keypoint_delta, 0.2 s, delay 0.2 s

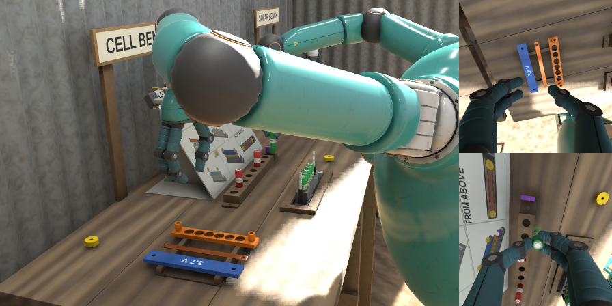R 105 365 1282, 0 100 0, 99 0 -17, 7, tips 0 -12 145, 12 12 146, -12 13 146. L -83 280 770, 0 100 1, 60 0 80, 39, tips 0 29 146, 12 -27 146, -12 -27 146. Base. Camera 1322, -1 31 95, 100 4 0

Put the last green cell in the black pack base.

R537495418510500498496499501t500515493i500489495m500490496 L500500500497500496503500503t500500500i500500500m500500500 B500500500
